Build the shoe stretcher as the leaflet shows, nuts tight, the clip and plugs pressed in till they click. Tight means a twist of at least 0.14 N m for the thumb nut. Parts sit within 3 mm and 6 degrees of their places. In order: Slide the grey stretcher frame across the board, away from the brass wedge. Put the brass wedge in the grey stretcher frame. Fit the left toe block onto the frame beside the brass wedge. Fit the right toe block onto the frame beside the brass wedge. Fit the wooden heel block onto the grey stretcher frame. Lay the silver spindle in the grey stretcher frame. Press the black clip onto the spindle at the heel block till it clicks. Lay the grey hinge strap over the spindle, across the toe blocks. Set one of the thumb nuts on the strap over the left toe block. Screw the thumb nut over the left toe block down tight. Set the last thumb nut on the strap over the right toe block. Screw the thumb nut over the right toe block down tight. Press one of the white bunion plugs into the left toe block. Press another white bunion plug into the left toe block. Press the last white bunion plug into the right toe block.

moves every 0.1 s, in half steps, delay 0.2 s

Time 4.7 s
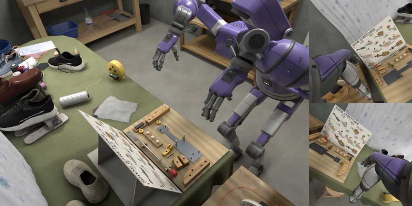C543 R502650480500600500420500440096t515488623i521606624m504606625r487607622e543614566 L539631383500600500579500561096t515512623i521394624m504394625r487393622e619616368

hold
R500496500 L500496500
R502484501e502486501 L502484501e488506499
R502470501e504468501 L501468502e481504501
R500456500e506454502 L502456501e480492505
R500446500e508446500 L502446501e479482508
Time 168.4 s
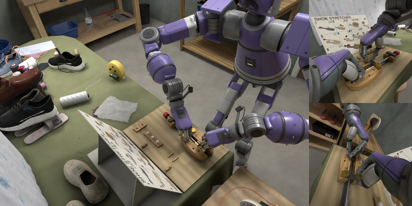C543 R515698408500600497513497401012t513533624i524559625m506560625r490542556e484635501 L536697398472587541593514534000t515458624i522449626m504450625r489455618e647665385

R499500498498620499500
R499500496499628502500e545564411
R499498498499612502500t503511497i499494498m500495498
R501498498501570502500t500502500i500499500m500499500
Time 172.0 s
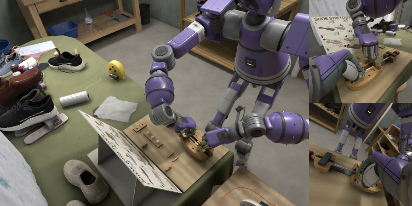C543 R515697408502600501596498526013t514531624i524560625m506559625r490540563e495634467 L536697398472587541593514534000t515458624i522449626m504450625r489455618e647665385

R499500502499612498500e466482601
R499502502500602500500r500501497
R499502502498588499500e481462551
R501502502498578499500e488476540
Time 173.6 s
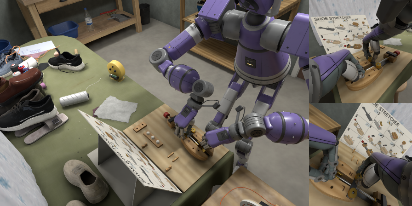C543 R515697408497600498416497446014t514530624i524560626m506559625r490543556e494652485 L536697398472587541593514534000t515458624i522449626m504450625r489455618e647665385

R500498500500394500500t501498500i500502500m500502500
R500498500500388500500t500496500i500505500m500505500r500500501e459440578
R500500500501392498500t500497500m500507499r500498505
R500500500501396498500t500499500m500506499r500499505e472432533
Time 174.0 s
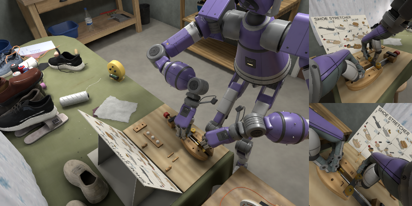C543 R515697408498600498443497418018t515528625i523562626m507561626r490543556e490647494 L536697398472587541593514534000t515458624i522449626m504450625r489455618e647665385

R498500499499406498500t500501500m500502500r500499505
R496498499499416498500r500499505 Lt500497499
R494498498499426498500r500499505
R495498496500428500500
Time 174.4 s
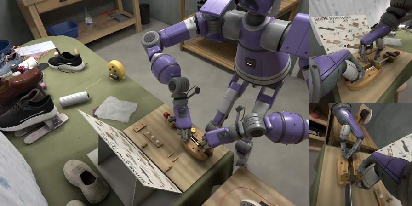C543 R516697409500600498513498401026t515526625i524567626m507568625r490541561e484634501 L536697398472587541593514534000t515458624i522449626m504450625r489455618e647665385

R497500497500424500500e504496464
R501500498500422500500
R501500498500412500500
R501502498501400498500e524518419
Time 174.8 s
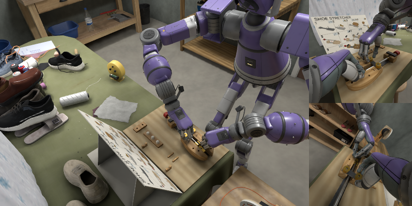C543 R515697408501600498561498421025t515527625i524567626m507567626r490540566e483629496 L536697398472587541593514534000t514458624i522449626m504450625r489455618e647665385

R501500496501390498500
R501500498500388500500
R501500498502386501500e555496389
R501502498501384502500 Lt501497499
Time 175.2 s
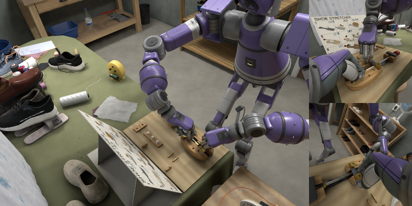C543 R515697408504600499599496486025t515527625i524567626m507567626r490540566e490633476 L536697398472587541593514534000t514458624i522449626m504450625r489455618e647665385

R501500498501408502500
R500502500501452502500
R496500499501486502500
hold
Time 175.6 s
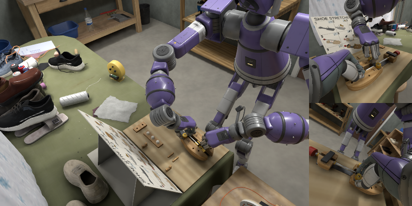C543 R515697408504600501587496550025t515527625i524567626m507567626r490540566e499632461 L536697398472587541593514534000t515458624i522449626m504450625r489455618e647665385

hold
R500502500
R500502500500476500500
R500502500500434500500e534488456
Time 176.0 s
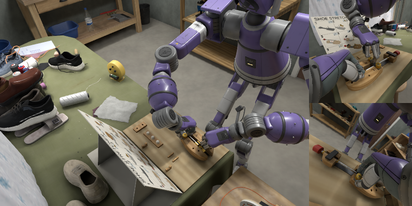C543 R515697408503600502584497555025t515527625i524567626m507567626r490540566e500632459 L536697398472587541593514534000t515458624i522449626m504450625r489455618e647665385

R501500498500424500500
R501498498502456501500
R498500499
hold
